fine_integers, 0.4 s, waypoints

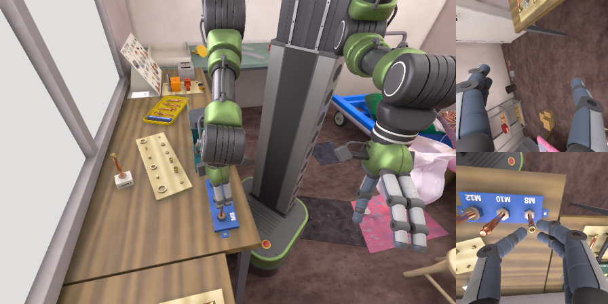R 431 68 120, 0 9 -100, 48 87 8, 15, tips 0 -17 145, 12 16 147, -12 16 146. L 380 389 272, 62 35 -71, -61 -35 -71, 126, tips 0 75 145, 12 -74 147, -12 -74 147. Base. Camera 697 317 601, -58 -49 -65, -65 76 1
43114,6752,11981,-7770,-30209,-1418,1540,0,-1688,14543,1152,1565,14650,-1152,1559,14640,37969,38928,27233,-20871,12100,-5031,12610,0,7518,14543,1152,-7408,14653,-1152,-7408,14653,0,0,0

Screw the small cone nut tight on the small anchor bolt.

43170,7433,12055,9642,-29206,-839,1575,0,-1656,14554,1152,1620,14688,-1151,1589,14645,37959,38901,27241,-20866,12103,-5028,12610,0,7520,14542,1152,-7410,14652,-1151,-7410,14652,3,-1,4
